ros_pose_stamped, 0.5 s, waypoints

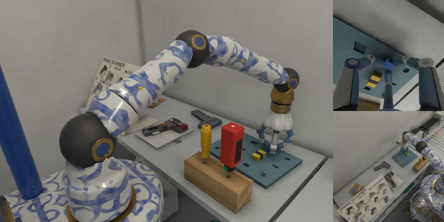R 640 -121 826, 0 2 -100, -9 -100 -2, 24, tips 0 -19 132, 18 10 132, -17 10 133. Base. Camera -70 -424 1303, 57 71 -42, 77 -64 -5
pose: {position: {x: 0.6399, y: -0.1206, z: 0.8256}, orientation: {x: -0.999, y: 0.047, z: 0.001, w: 0.008}}
gripper: {position: 0.0236}
thumb: {thumb_x: 0.0000, thumb_y: -0.0192, thumb_z: 0.1325}
index: {index_x: 0.0176, index_y: 0.0102, index_z: 0.1325}
middle: {middle_x: -0.0173, middle_y: 0.0097, middle_z: 0.1327}
base: {forward: 0.0000, left: 0.0000, turn_left: 0.000}

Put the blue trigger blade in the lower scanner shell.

pose: {position: {x: 0.6399, y: -0.1206, z: 0.8257}, orientation: {x: -0.999, y: 0.047, z: 0.001, w: 0.008}}
gripper: {position: 0.0161}
thumb: {thumb_x: 0.0000, thumb_y: -0.0169, thumb_z: 0.1317}
index: {index_x: 0.0135, index_y: 0.0075, index_z: 0.1314}
middle: {middle_x: -0.0123, middle_y: 0.0069, middle_z: 0.1310}
